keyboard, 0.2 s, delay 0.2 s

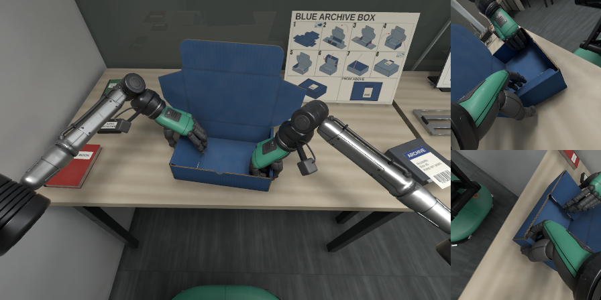R 124 503 300, 30 95 -2, -95 30 9, 6, tips 15 45 123, 20 65 124, 5 66 124, -13 64 121, -28 66 109. L -121 495 399, 4 100 0, -99 4 15, 63, tips 15 -19 125, 21 -99 126, 4 -96 125, -12 -92 122, -27 -77 109. Base. Head 0 45. Camera 1293, 0 79 62, 100 0 0

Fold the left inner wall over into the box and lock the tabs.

R> x5 L> a3 r1 k1 l4 x2
